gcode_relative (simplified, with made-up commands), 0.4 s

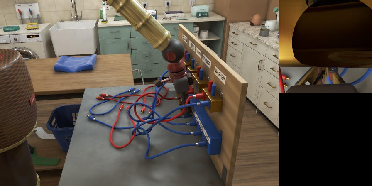R 838 -91 129, 25 12 -96, 0 -99 -12, 0. Base. Camera 592 -995 664, 5 90 -44, 100 -8 -4

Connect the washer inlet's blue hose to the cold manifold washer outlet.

G91 G1 X-0.5 Y-0.2 Z0.3 A0.1 B0.2 C0.3 S19.0
